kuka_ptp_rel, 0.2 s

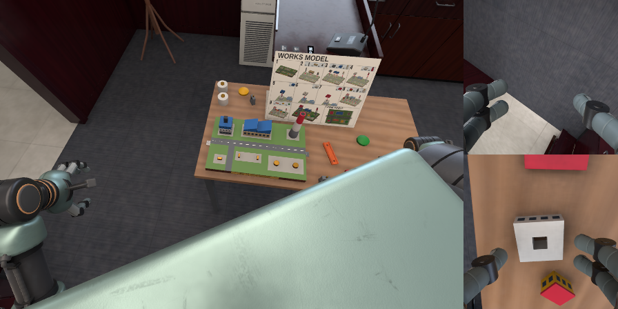R joints -36 62 63 71 -44 -7, 168 -713 48, -5 -16 -99, 95 -30 0, 67, tips 0 -43 145, 12 41 147, -12 41 146. L joints -6 16 139 13 -105 3, 426 265 305, 46 0 -89, -88 16 -45, 66, tips 0 42 145, 12 -41 147, -12 -41 147. Torso joints 888. Base. Camera 111 -26 830, 43 -18 -89, -38 -92 0

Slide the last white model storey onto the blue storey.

R: PTP_REL {A1 5.10, A2 -3.81, A3 -4.33, A4 -3.00, A5 -1.22, A6 -3.96}
R: GRIP(52.2)
R: SET_thumb({thumb_x 0.0, thumb_y 11.0, thumb_z 0.0})
R: SET_index({index_x 0.0, index_y -11.0, index_z 0.0})
R: SET_middle({middle_x 0.0, middle_y -11.0, middle_z 0.0})
L: PTP_REL {A1 0.02, A2 -0.05, A3 -0.01, A4 -0.04, A5 -0.02, A6 -0.04}
L: GRIP(66.5)
